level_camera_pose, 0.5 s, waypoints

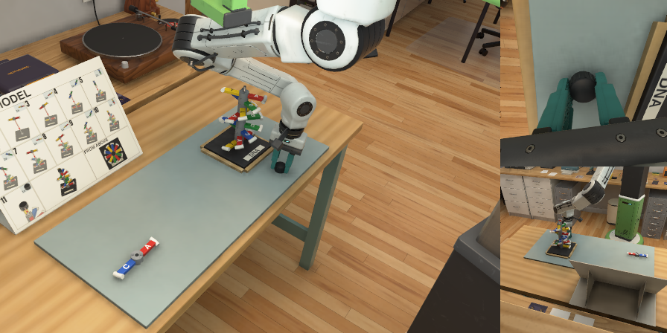R 179 873 1080, -7 100 2, -95 -7 31, 30. Base. Camera 1683, 6 63 77, 99 -10 0
R545718520493600502405493531030 B500500500

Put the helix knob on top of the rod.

R551701522494600501401494515000
